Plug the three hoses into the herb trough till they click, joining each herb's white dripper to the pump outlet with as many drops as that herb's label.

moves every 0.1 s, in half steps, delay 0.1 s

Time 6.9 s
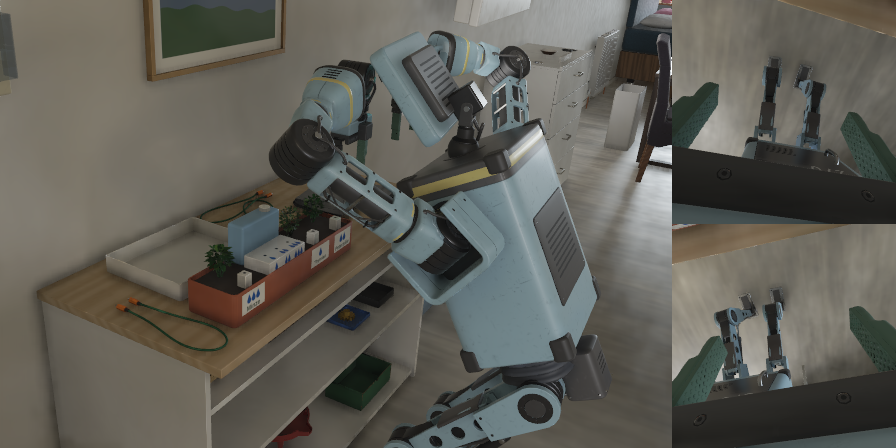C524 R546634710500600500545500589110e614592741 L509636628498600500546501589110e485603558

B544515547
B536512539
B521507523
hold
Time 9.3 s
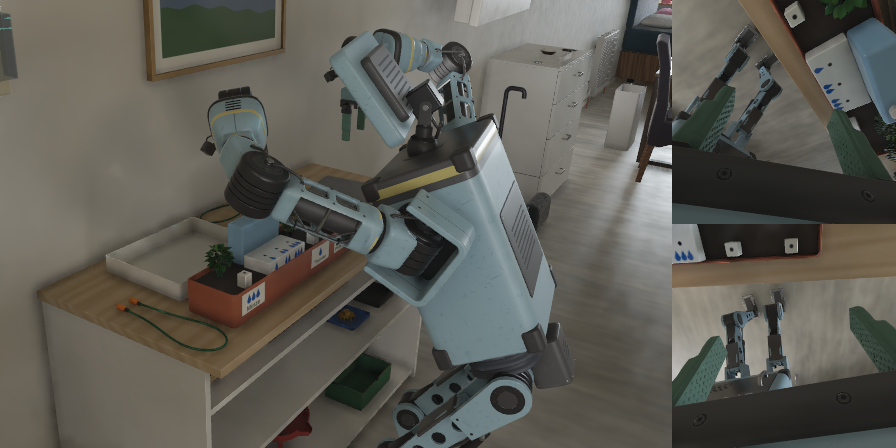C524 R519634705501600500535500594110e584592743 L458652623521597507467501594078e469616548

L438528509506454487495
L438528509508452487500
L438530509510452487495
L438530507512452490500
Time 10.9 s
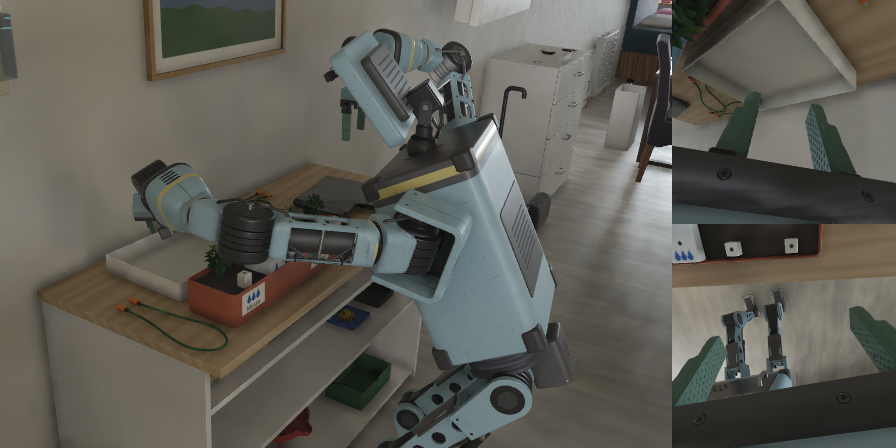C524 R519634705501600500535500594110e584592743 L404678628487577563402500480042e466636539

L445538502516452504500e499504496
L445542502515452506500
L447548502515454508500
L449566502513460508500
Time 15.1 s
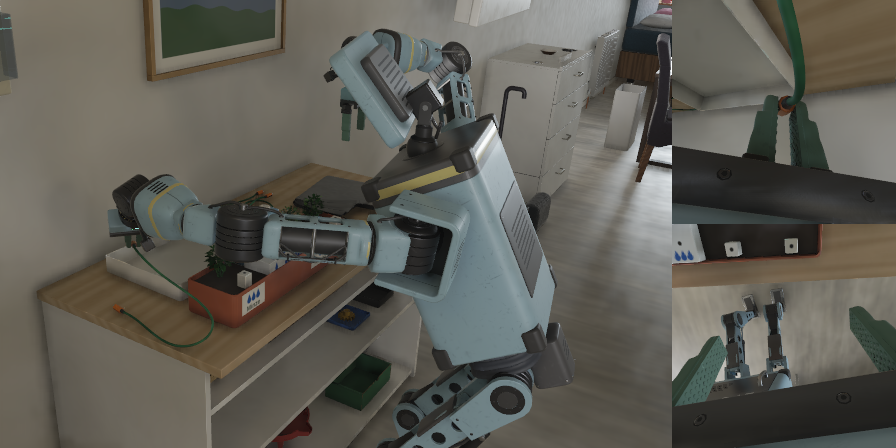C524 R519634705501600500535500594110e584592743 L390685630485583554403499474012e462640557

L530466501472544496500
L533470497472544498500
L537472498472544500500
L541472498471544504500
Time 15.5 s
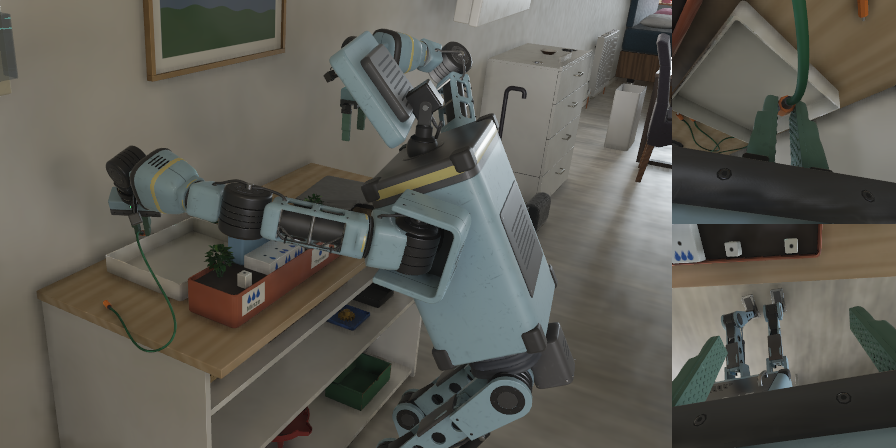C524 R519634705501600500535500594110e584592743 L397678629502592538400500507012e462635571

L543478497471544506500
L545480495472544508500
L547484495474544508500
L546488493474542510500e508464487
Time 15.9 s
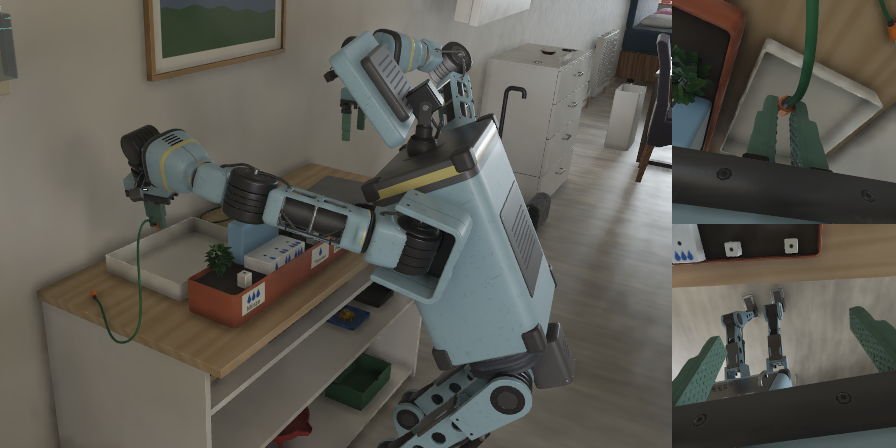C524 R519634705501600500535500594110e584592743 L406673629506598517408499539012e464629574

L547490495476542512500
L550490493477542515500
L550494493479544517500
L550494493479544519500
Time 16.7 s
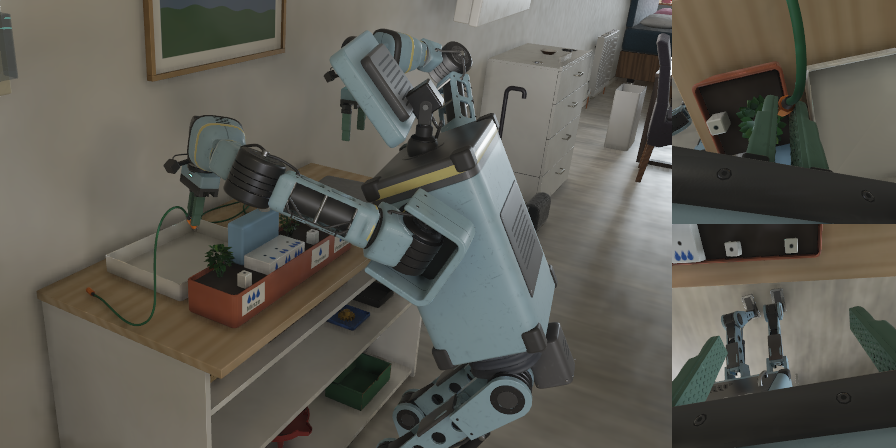C524 R519634705501600500535500594110e584592743 L427670626479597489452500588012e468616561

L548496493490542523500
L548496493492542525500e516474462
L546500491494542525500
L548502491496544526500
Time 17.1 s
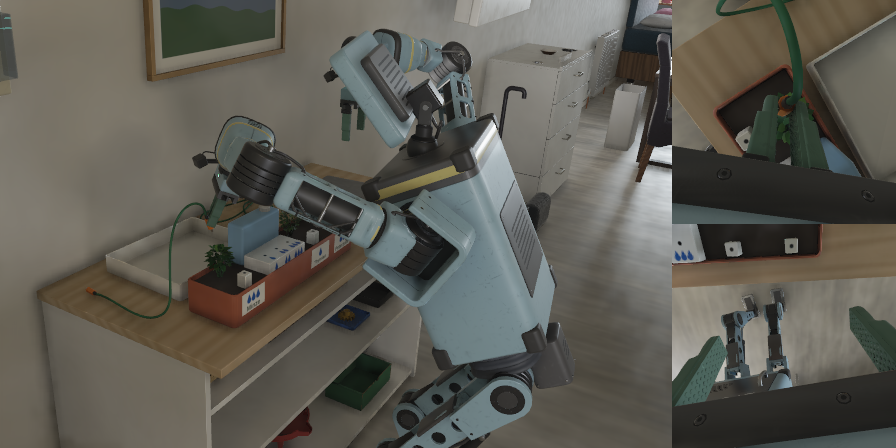C524 R519634705501600500535500594110e584592743 L437670624458590493482500598012e471611553

L548506491498544526500
L552514492500542526500
L558534491501538522500
L562554491501532518500
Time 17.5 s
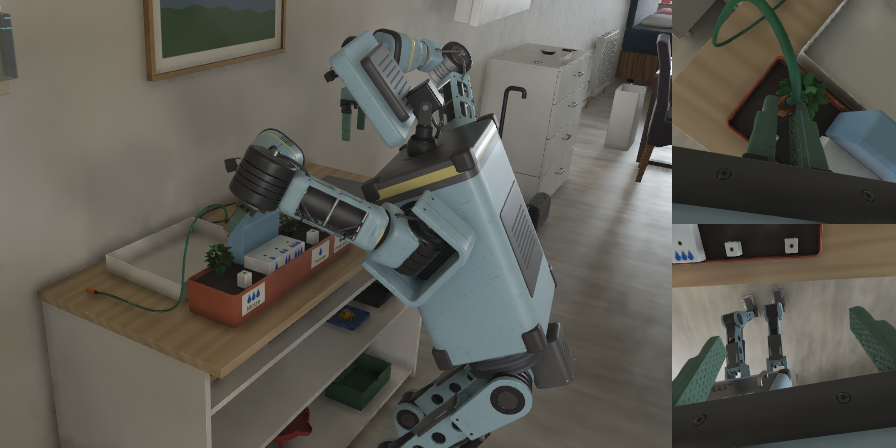C524 R519634705501600500535500594110e584592743 L449673623441580508514500599012e472611544

L545572495502518510500e488524500
L523578497501506504500
L508562501
L502538500
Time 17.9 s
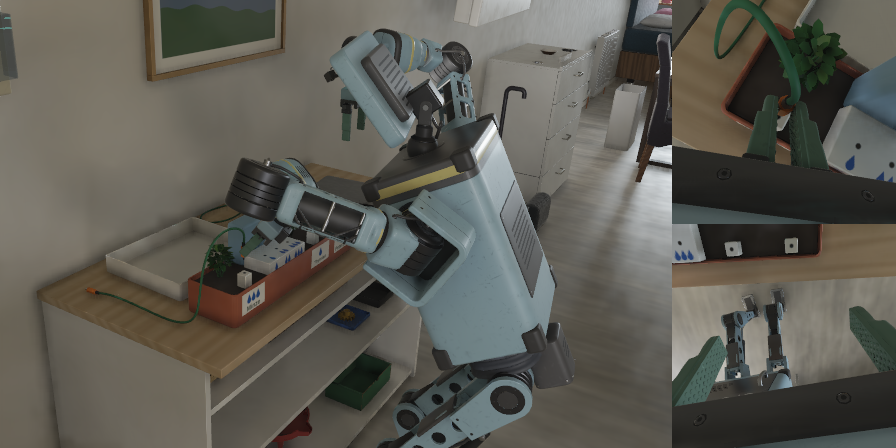C524 R519634705501600500535500594110e584592743 L455688622438577514522500598012e469617546

L500518500
hold
hold
L500498500
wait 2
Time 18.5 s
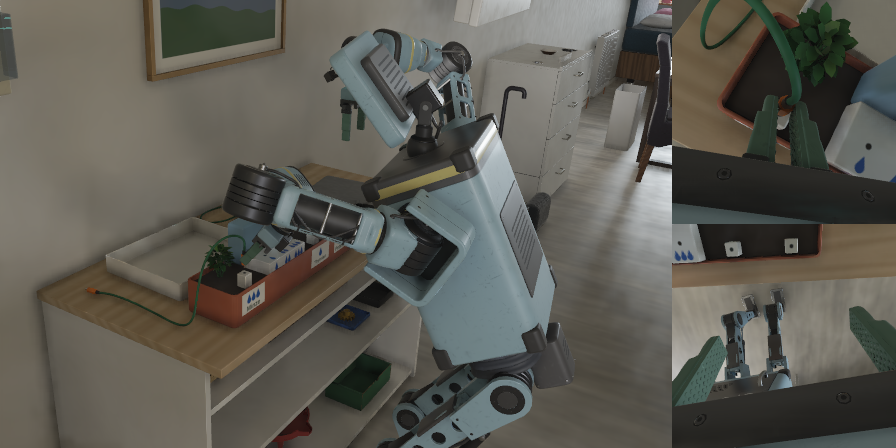C524 R519634705501600500535500594110e584592743 L455690622438577514522500598012e468619546

L500510500
L500522500
L500528500
L500526500
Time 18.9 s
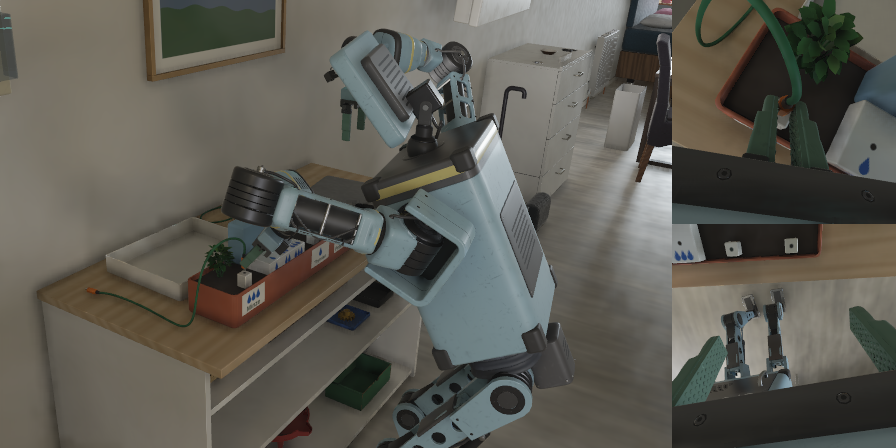C524 R519634705501600500535500594110e584592743 L455694622438577514522500598012e467621547

L500514500
L500512500
hold
hold
L498516498
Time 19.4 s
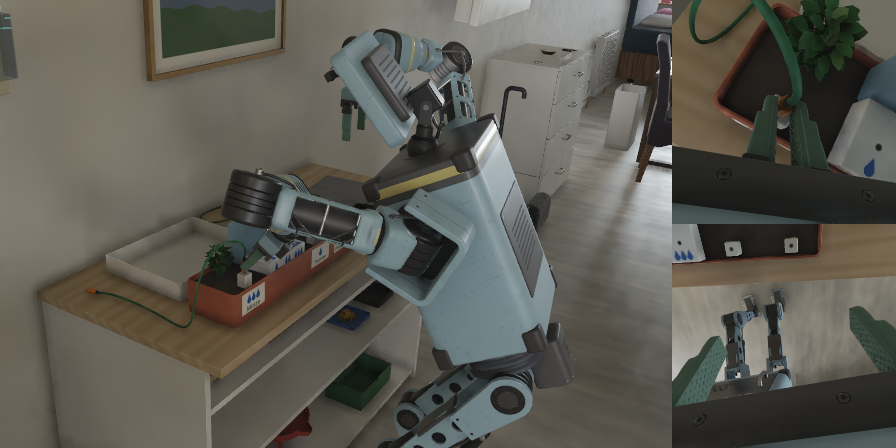C524 R519634705501600500535500594110e584592743 L455695622437577514522500598012e467622548

L498524498
L498528498
L498534498
L498538498
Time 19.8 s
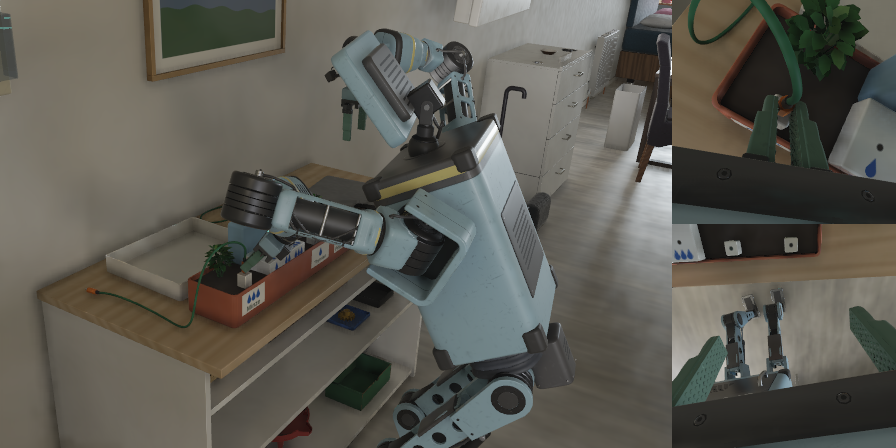C524 R519634705501600500535500594110e584592743 L455696622436575515522499598012e467623548

L498536498
hold
hold
hold
L498520498e500498500
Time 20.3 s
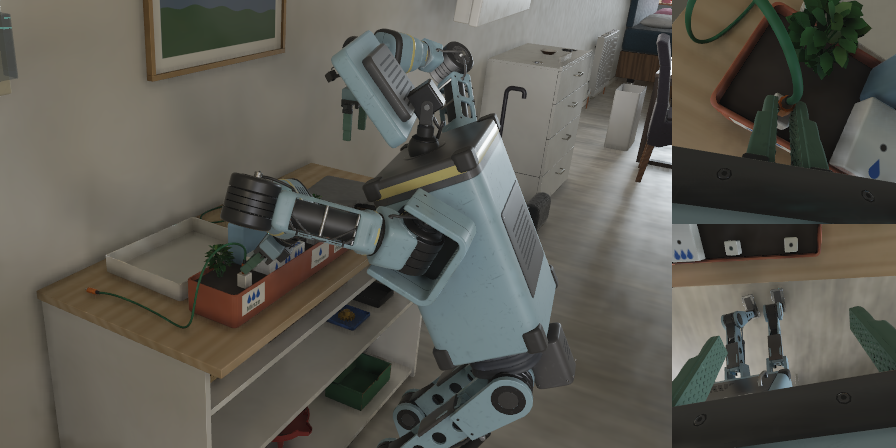C524 R519634705501600500535500594110e584592743 L455696622435575515522500598012e466624549

L500510498
L500502500
L500496500
hold
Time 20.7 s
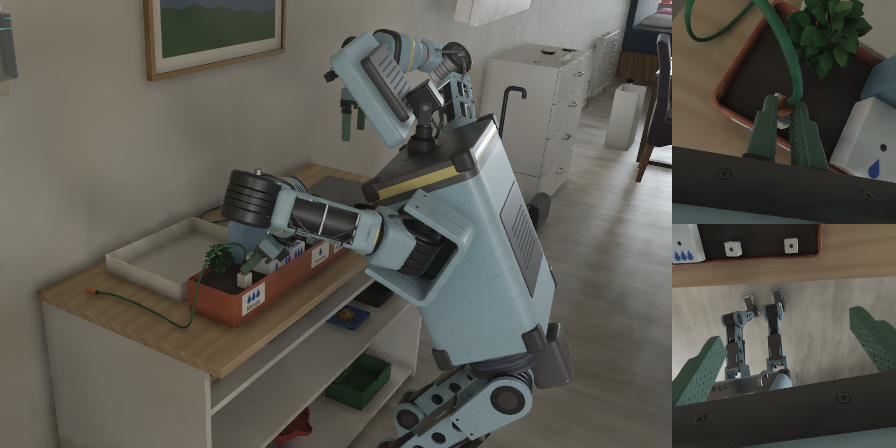C524 R519634705501600500535500594110e584592743 L455696622438577514522500598012e467622548

hold
L500498500500500500510
L498500500500500500512
hold
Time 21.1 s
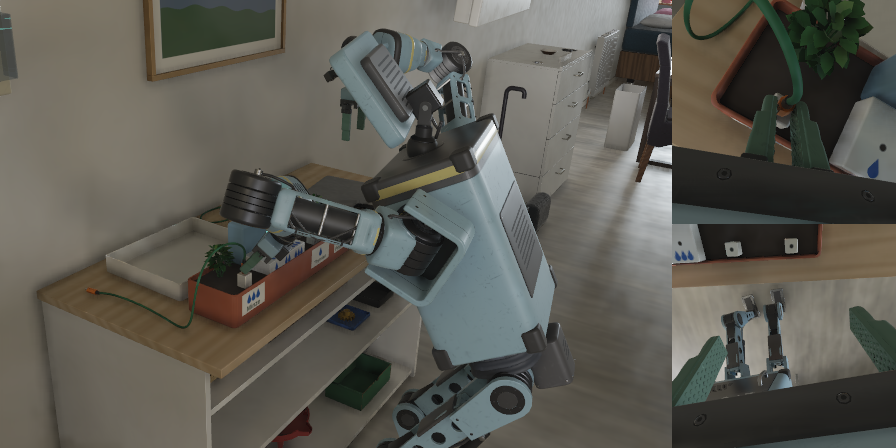C524 R519634705501600500535500594110e584592743 L455696622438577514522500598024e467622548

L502502498500500500504
L519494495
L540482492498500498505
L563462487498500490500
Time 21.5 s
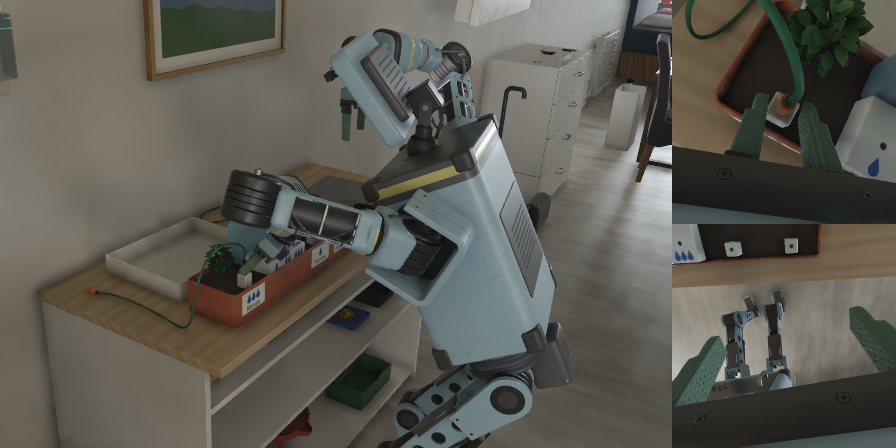C524 R519634705501600500535500594110e584592743 L458695622438577514522500598033e467621548

L578446482495500479505
L574434481493500467500e531450472
L563424485490500460504e528460466
L550412492491500456500e517486466
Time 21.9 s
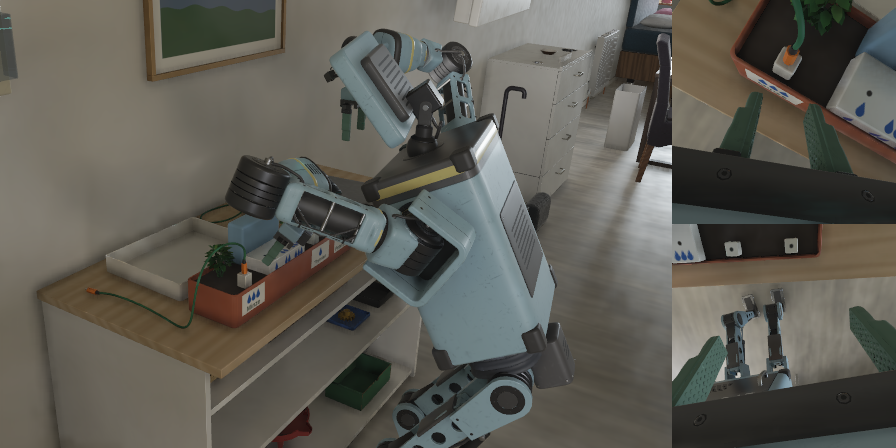C524 R519634705501600500535500594110e584592743 L472683618453588511522500598042e473612543

L539406494491500456500e508500475
L527406494490500460500
L517412497491500466500
L508434499495500479500
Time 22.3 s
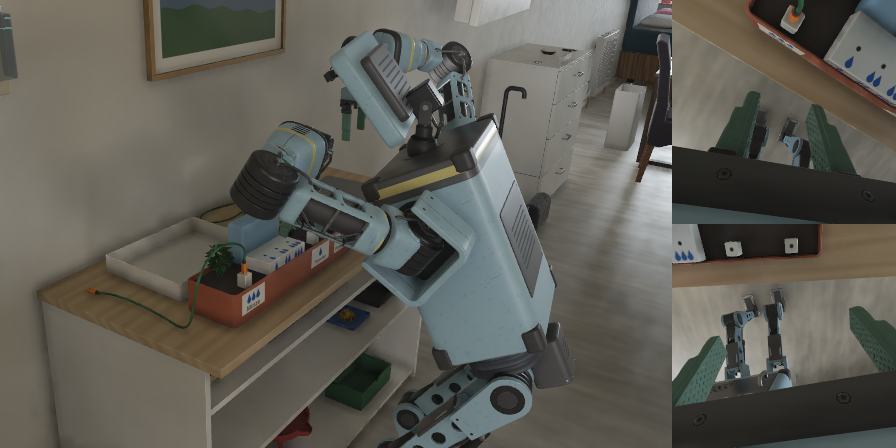C524 R519634705501600500535500594110e584592743 L480663617481598504522500598042e474610539

L502458500
L500480500500500498500
L500494500500500498500
hold
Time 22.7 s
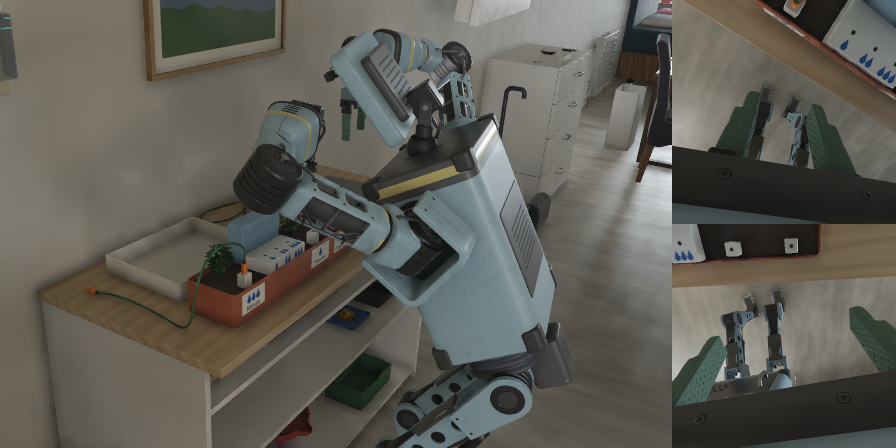C524 R519634705501600500535500594110e584592743 L481655616487599503522500598042e475609539

hold
B500501496
B500503484
B500506468
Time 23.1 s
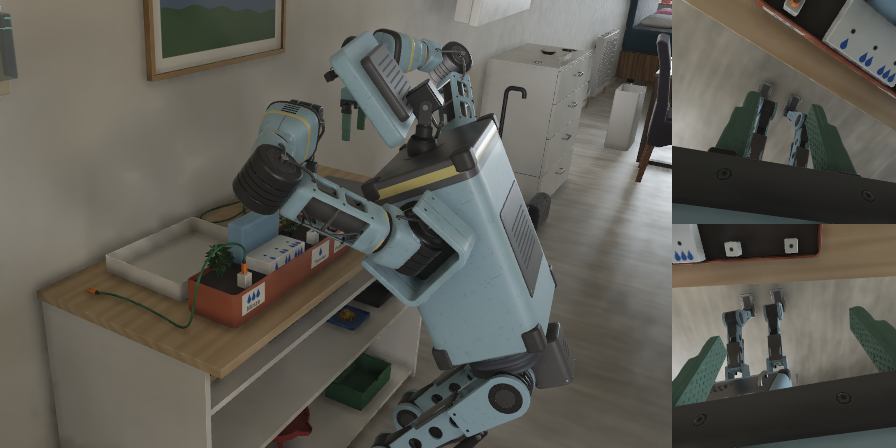C524 R520634706501600500536500593110e586592743 L481656617488599503523500597042e473609541

B500508452
B501511440
B501512433
B501512433
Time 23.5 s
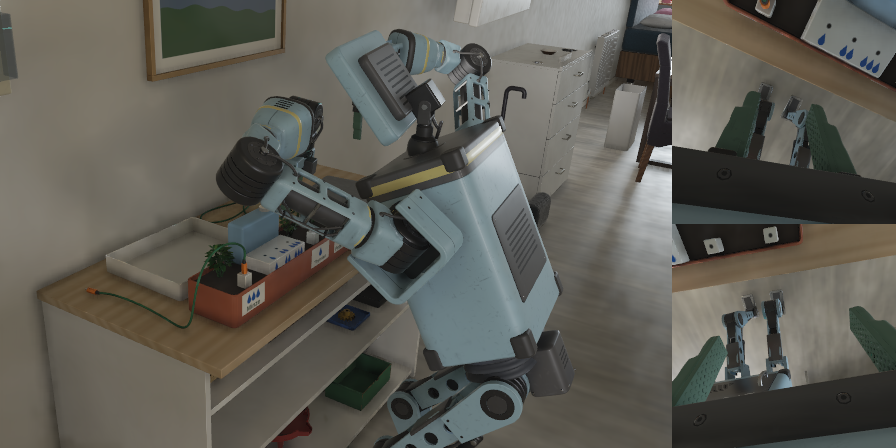C524 R532634711501600500549500587110e605592737 L480656629488599505537500593042e460609557

B501512435
B500511442
B500509453
L500500500 B500505469
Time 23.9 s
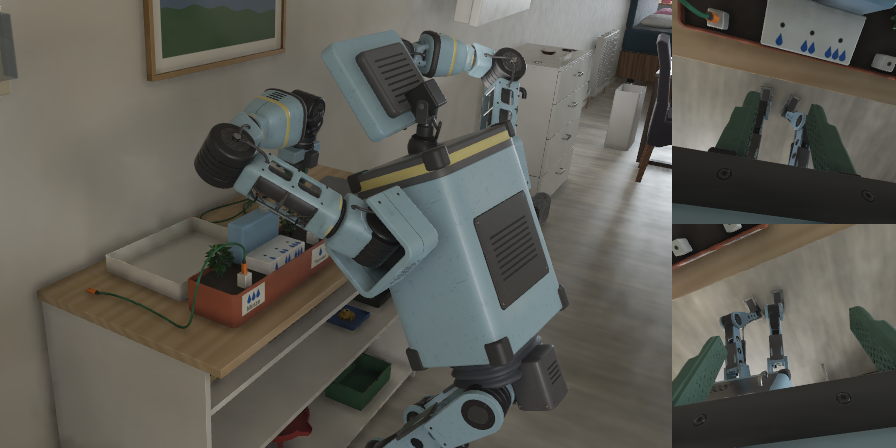C524 R548634714501600500565500576110e624592727 L482656643490599507554500584042e450609575

B500502485
hold
hold
hold
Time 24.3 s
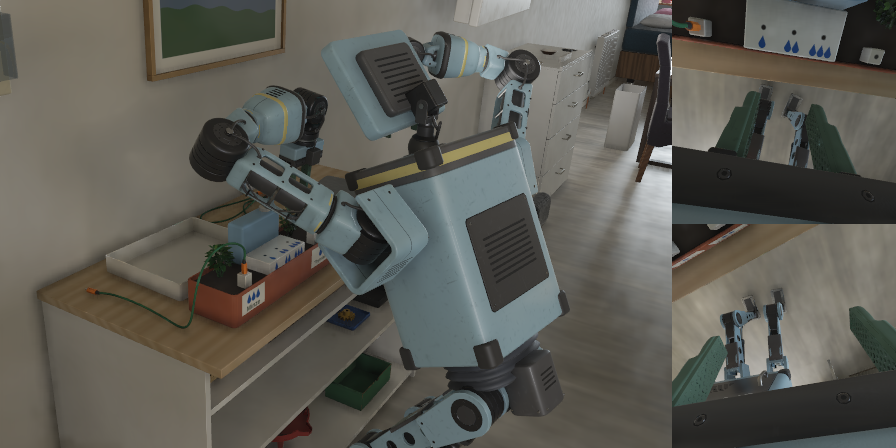C524 R552634714501600500568500573110e626592725 L483656647490599507557500582042e448609578

hold
hold
L492482501500498500500
L476466498498492498500
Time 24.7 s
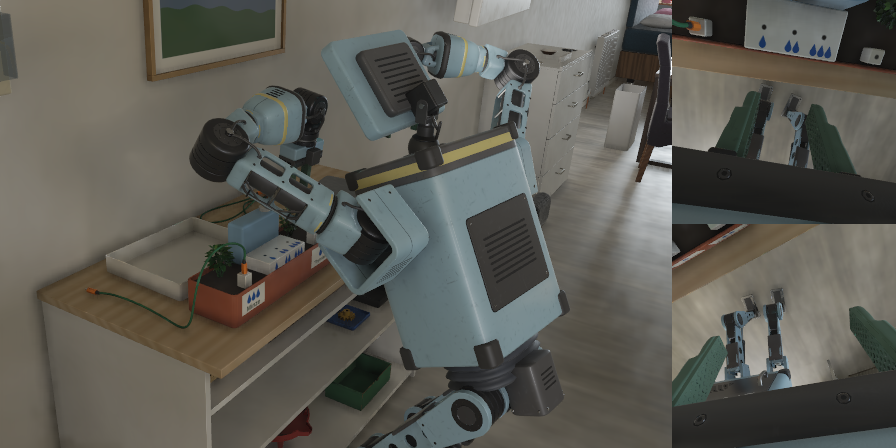C524 R552634714501600500568500574110e626592725 L483655647490599507557500582042e449609577

L444468497497478493500
L415484497495464491500
L412498496494456489500
L423506498494452487500e494512485
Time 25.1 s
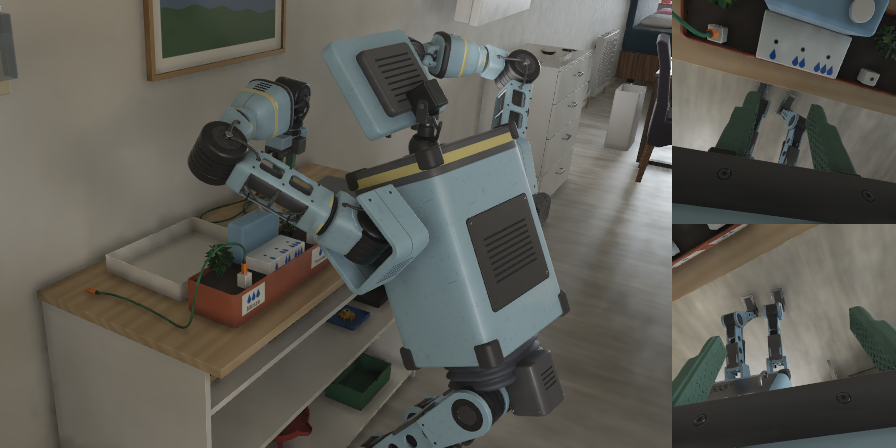C524 R552634714501600500568500574110e626592725 L469650646494600503540499592042e447611573

L431508500496450485500e496510487
L433508500498450486500
L431512500498448486500
L431512500500450486500
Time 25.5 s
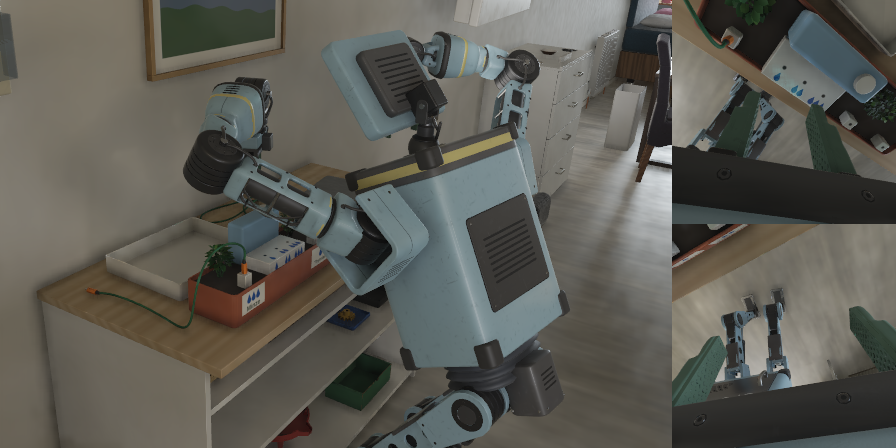C524 R552634714501600500568500574110e626592725 L454652645505600500503499600042e446615571

L431512500502450486500
L429510499504450486500
L429510499504450486500e495512491
L429512499506450487500e496512489
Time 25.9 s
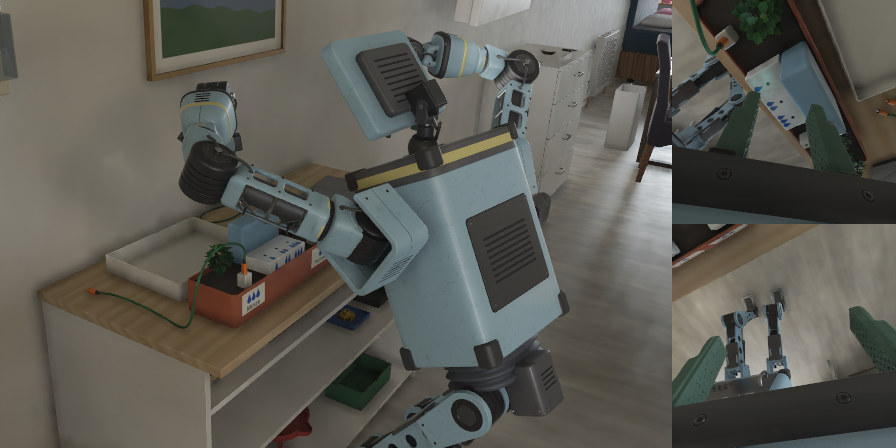C524 R552634714501600500568500574110e626592725 L439654645516599506465500594042e444619568

L429512499508450487500e496512489
L431512500508450487500
L429510499510450489500
L428510497511450492500
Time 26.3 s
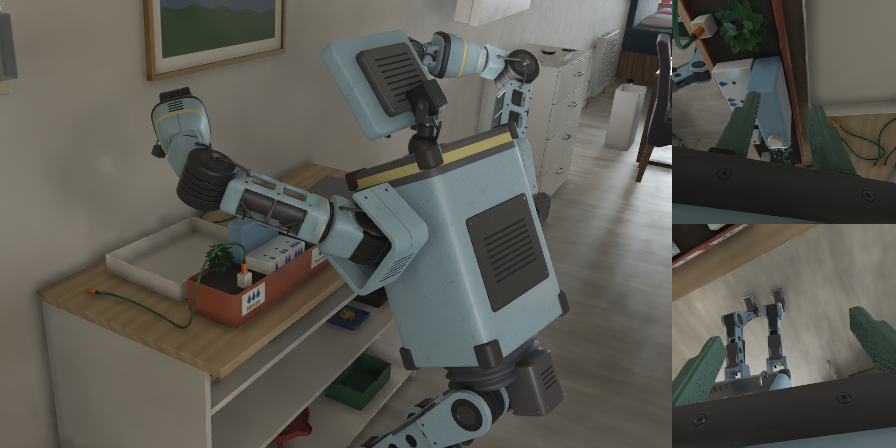C524 R552634714501600500568500574110e626592725 L424657645521596518433500574042e443622566

L428510497511450492500
L428512497511450492500
L428510497513450494500
L428510497515450494500
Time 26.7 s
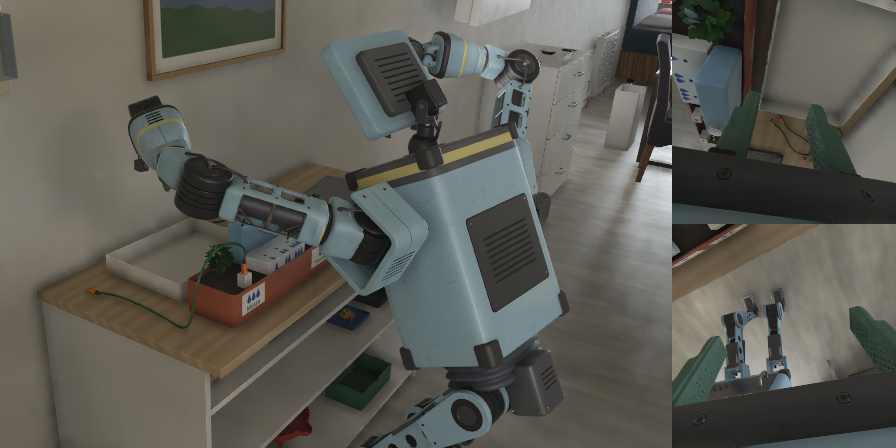C524 R552634714501600500568500574110e626592725 L408659644517592534410500544042e442626564

L428510497515450496500
L428512495514450498500
L428512495516450498500e503506480
L426510495516448500500e503506482
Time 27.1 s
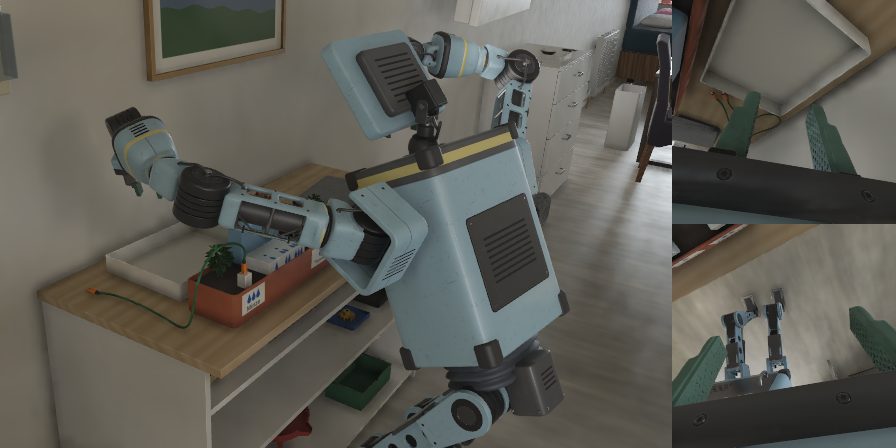C524 R552634714501600500568500574110e626592725 L393662643504588548400500508042e442628561

L428510493516448502500e498510486
L428516493516450502500e500512486
L432522494514450504500
L434526494513450506500
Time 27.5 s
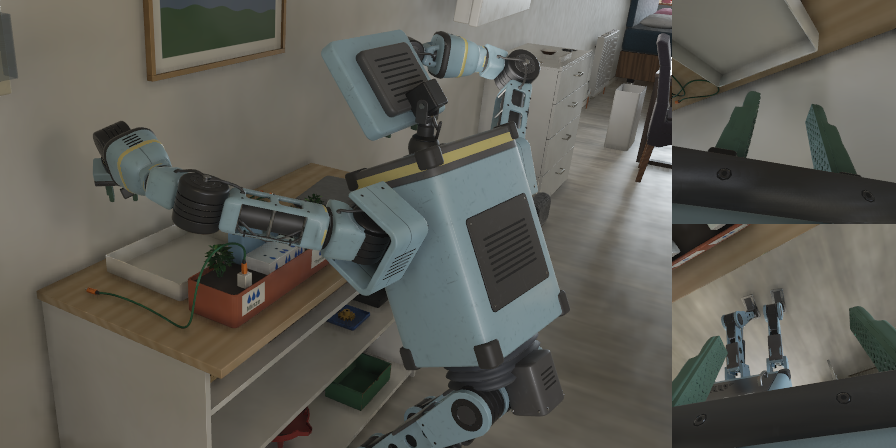C524 R552634714501600500568500574110e626592725 L377665642483581556405500470042e442630559

L438532493515450508500
L444540493513450508500
L450548494511448508500
L456556495511450510500
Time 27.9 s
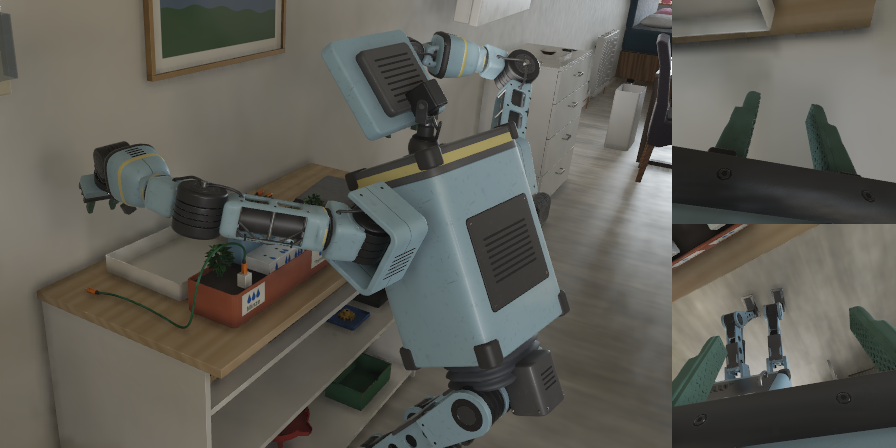C524 R552634714501600500568500574110e626592725 L364673640458574552423500437042e442633558

L466564495510450512500
L474574496510452512500e492530513
Re500500500 L484592498509462509500e489550517
L488614496505472507500
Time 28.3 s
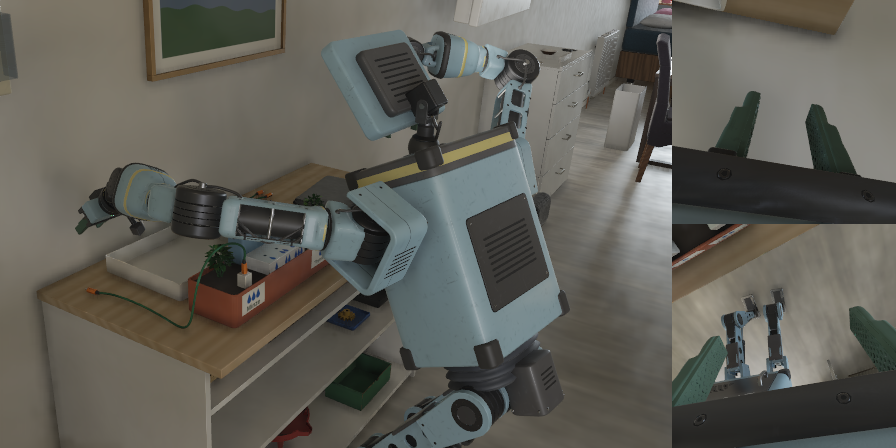C524 R552634714501600500568500574110e626592725 L357687639436567538450500414042e440639560

L494616499503484505500
L500606500
L500578498500498500500
L500550498
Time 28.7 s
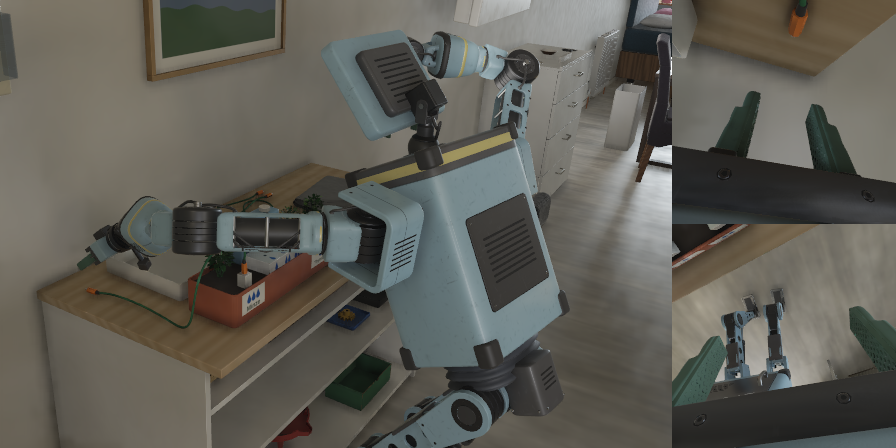C524 R552634714501600500568500574110e626592725 L356711639430564532458500409042e439649565

L500522500
hold
hold
hold
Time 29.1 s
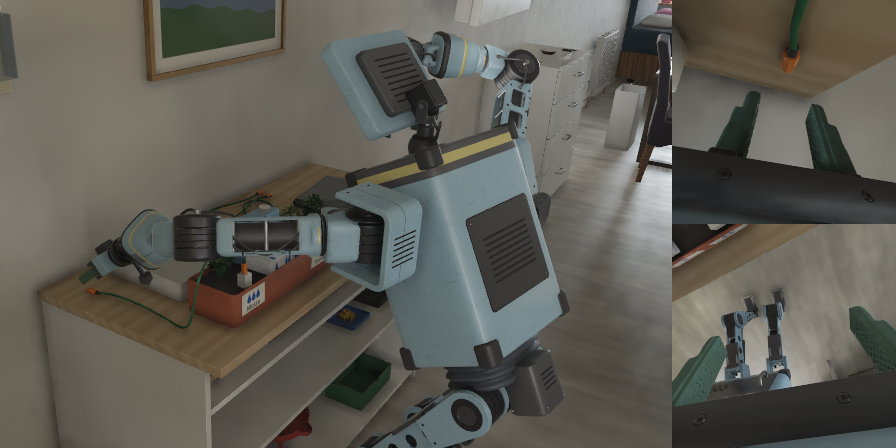C524 R552634714501600500568500574110e626592725 L356715639430564532458500409042e439651566

hold
L500512500500500500488e499498508
L502522500
L502530502500498500500
L502534502
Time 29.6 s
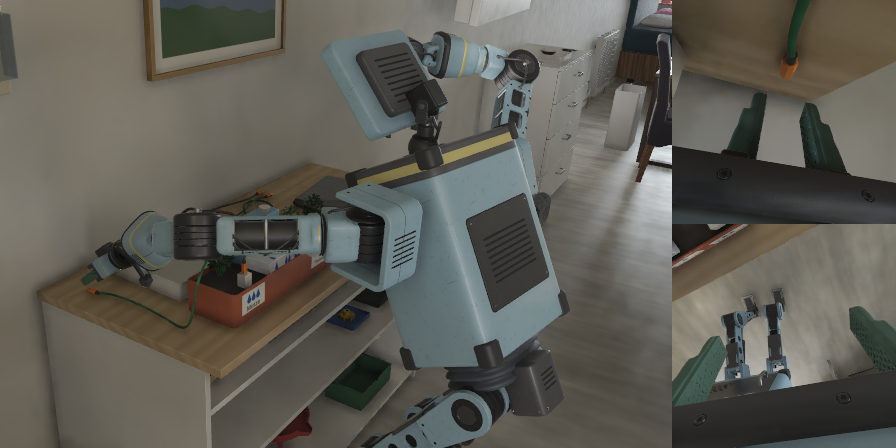C524 R552634714501600500568500574110e626592725 L357718639430564532459500409030e439652567

L502534502
L502530500
L502522500
L500514502
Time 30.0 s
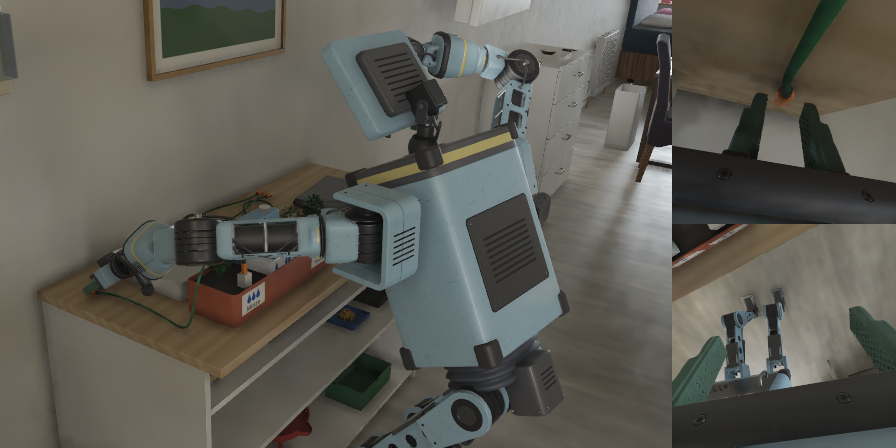C524 R552634714501600500568500574110e626592725 L357725639430564531459500409030e439656569

L500506500
hold
hold
L500504500500500498470
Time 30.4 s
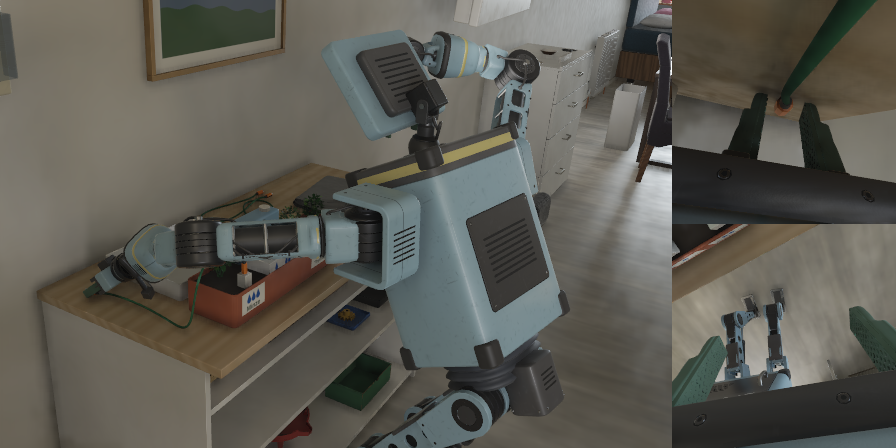C524 R552634714501600500568500574110e626592725 L357726639430564531459500409030e439656569

hold
hold
L503504505500500500500
hold
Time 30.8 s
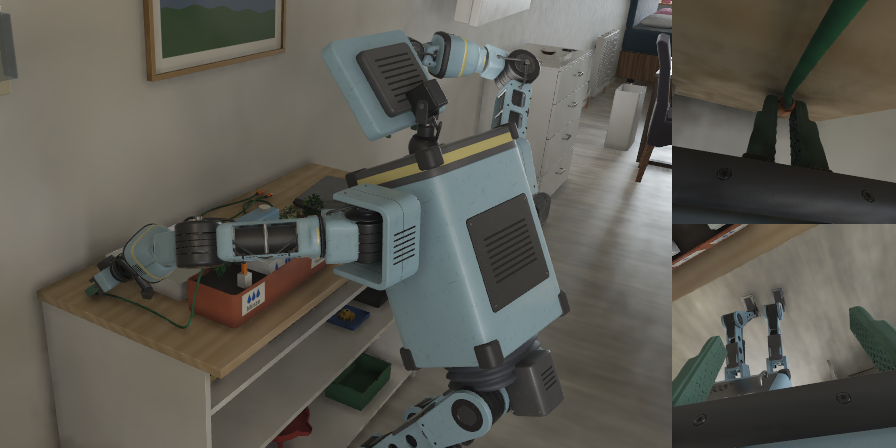C524 R552634714501600500568500574110e626592725 L357726639430564531460500409012e439656569

hold
hold
L500484502
L500460502500500500500
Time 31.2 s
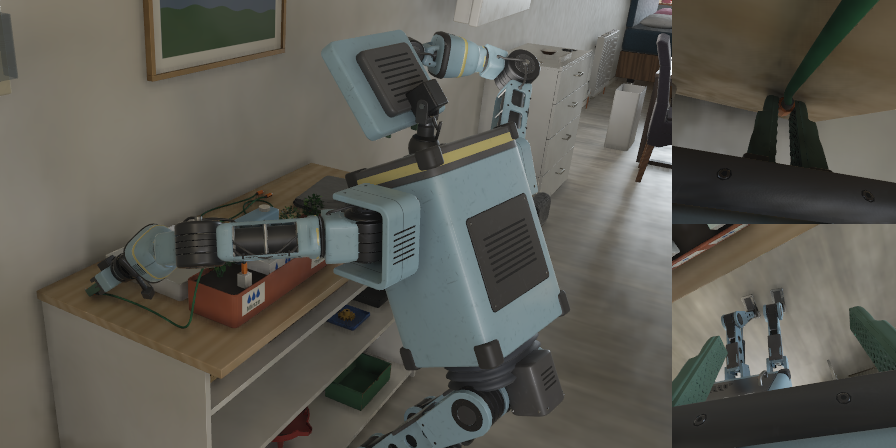C524 R552634714501600500568500574110e626592725 L357725639430564531460500408012e439656569

L500422500e499454480
L500396498
L500380500
L500376500
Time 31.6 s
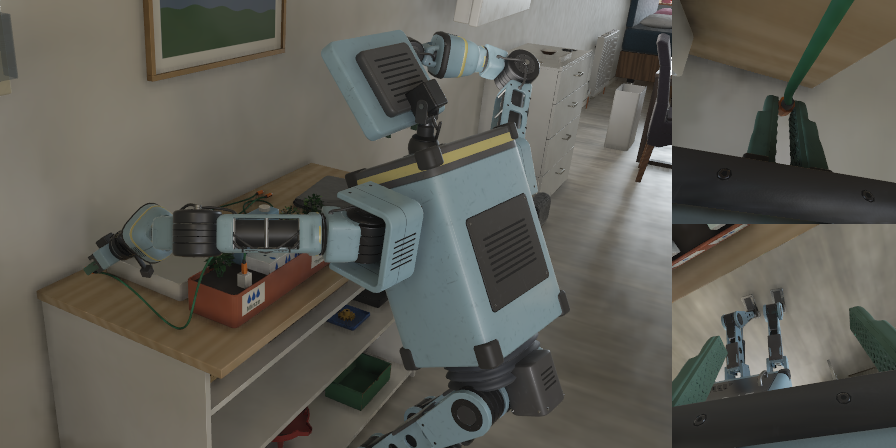C524 R552634714501600500568500574110e626592725 L357705639430564531460500408012e439645564

L504374503498504498500e505446481
L510378504497510495500e508446485
L521392507493524491500
L533408511490536484500
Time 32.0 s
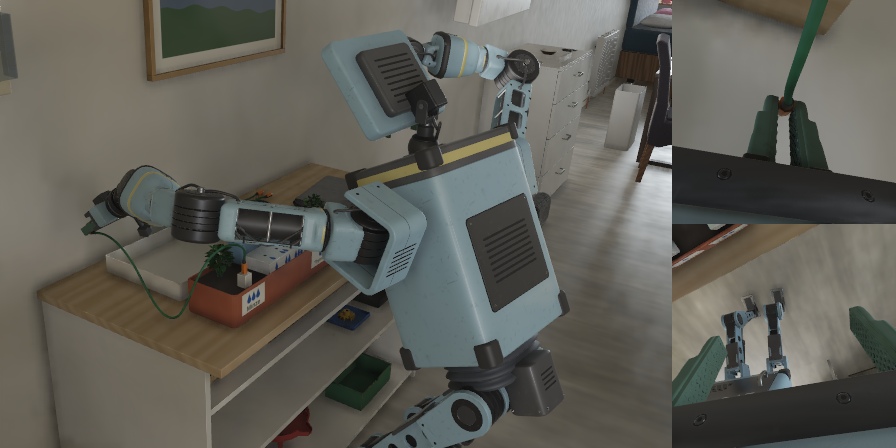C524 R552634714501600500568500574110e626592725 L359679640435567535452500412012e441635559

L541432512487542482500
L544448515485546481500
L550464518482548483500
L556472519482546483500
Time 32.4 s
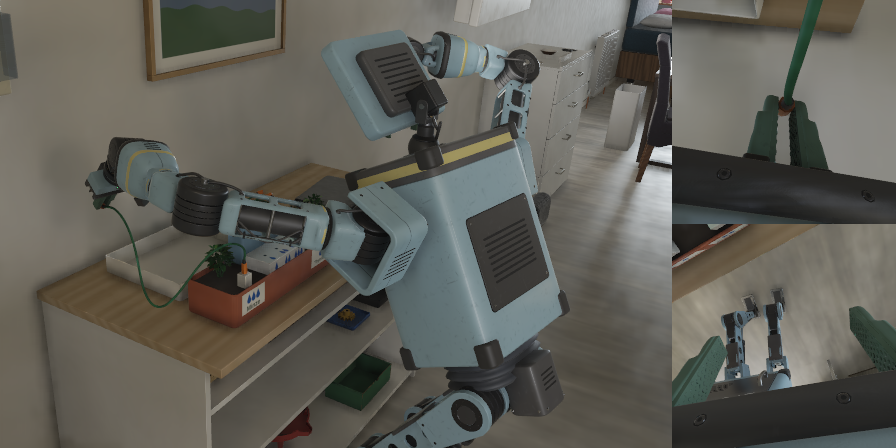C524 R552634714501600500568500574110e626592725 L369667643459579545426499433012e442630560

L560480519480546485500
L560486517479546489500
L560494517477546490500
L562496518477546490500
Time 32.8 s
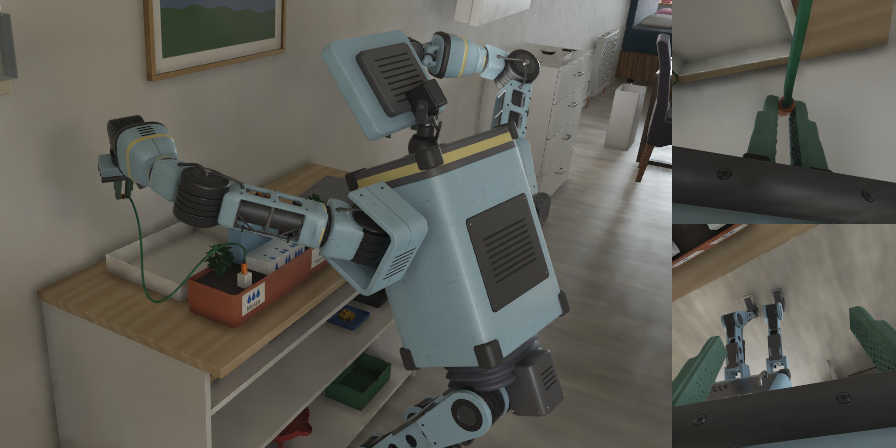C524 R552634714501600500568500574110e626592725 L382663647482589542407499462012e441628567

L562498518477544492500
L564500518476544496500e502480539
L564498516476546498500e507476535
L565498514476546498500e507482533
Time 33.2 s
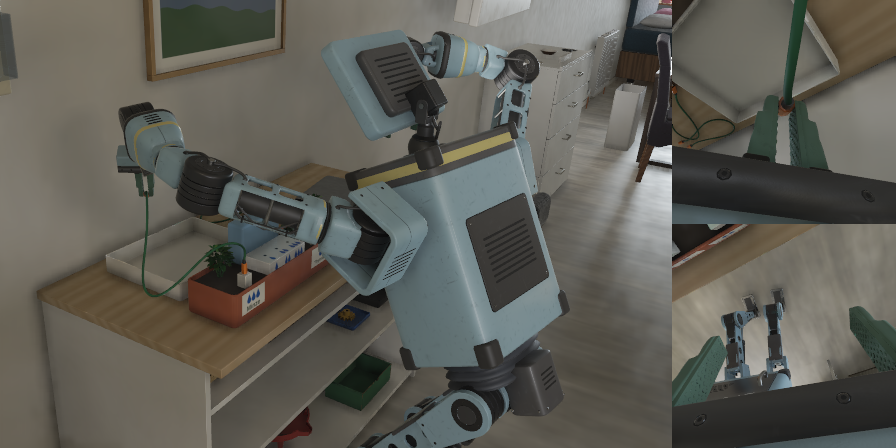C524 R552634714501600500568500574110e626592725 L396663651498596529400499496012e442624574

L565500514476544500500
L562500516475544504500
L564498516475546506500
L565498514477546507500
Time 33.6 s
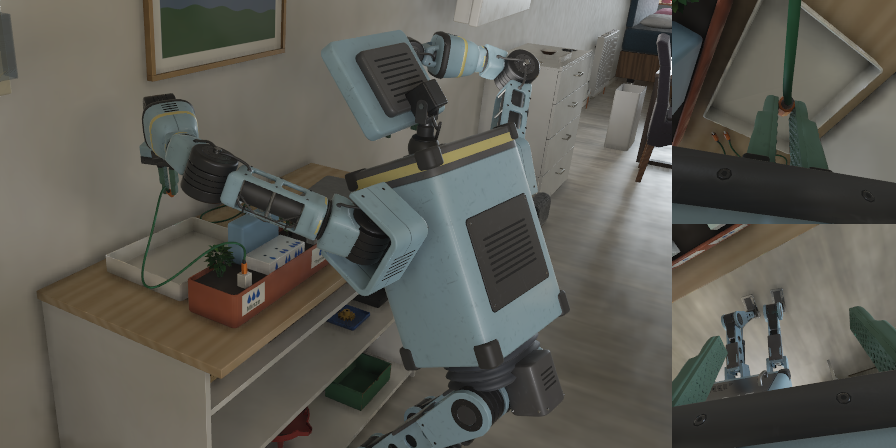C524 R552634714501600500568500574110e626592725 L410663654503599510404500530012e443621582

L563498512478544509500
L563498512478544511500
L563498514480544513500
L563500514481546515500
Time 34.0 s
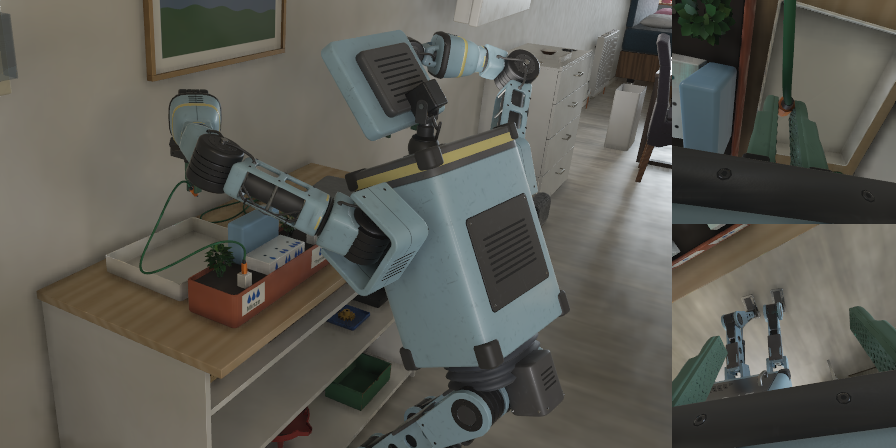C524 R552634714501600500568500574110e626592725 L423662657495600494420500560012e445618587

L563500512483546516500
L563498510483544518500e515474519
L563498512485544520500e517472519
L563498512487546520500
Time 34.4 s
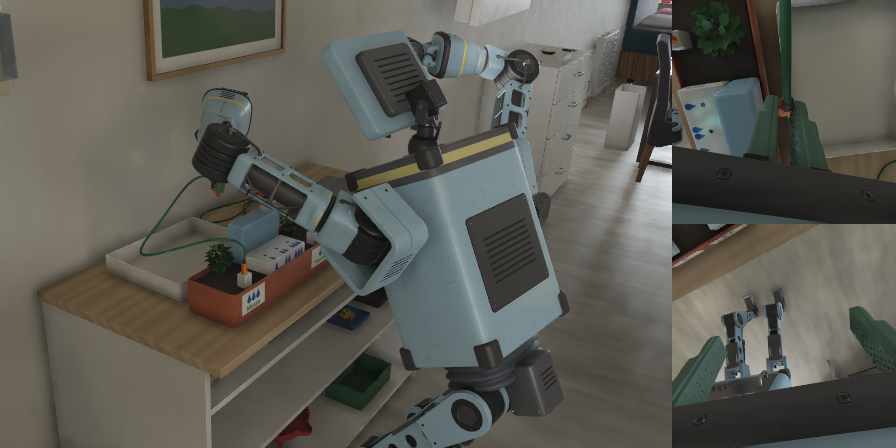C524 R552634714501600500568500574110e626592725 L437662660478597486445499583012e448613591

L561498511489546521500
L559498511491544521500
L561498511493544521500
L561498509494544523500
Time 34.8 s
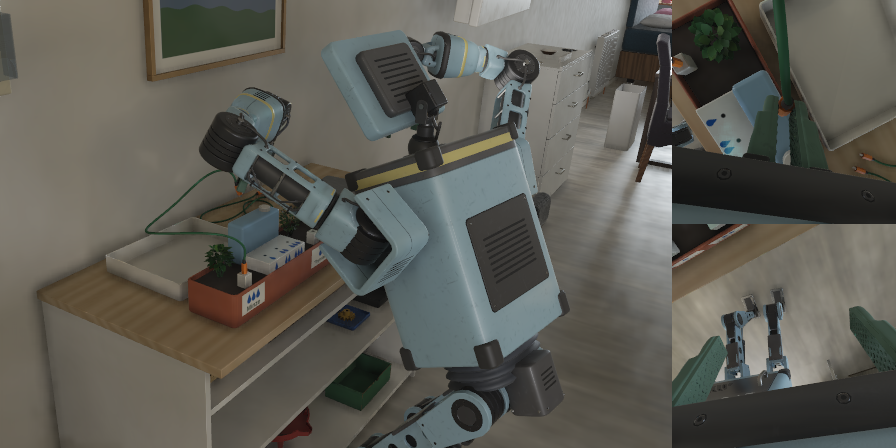C524 R552634714501600500568500574110e626592725 L450661662459590490476500597012e452608594

L561502509496544524500
L565508512499544522500e519478519
L574520518501542520500e524480530
L584538519501538520500
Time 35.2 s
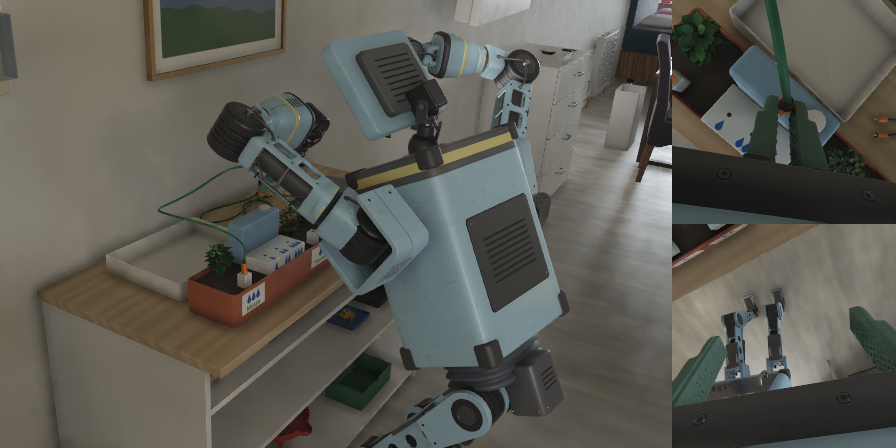C524 R552634714501600500568500574110e626592725 L464663665442582506509499600012e456604599

L578570516500526514500
L561592513501512506500
L533596509
L512586504500502498500
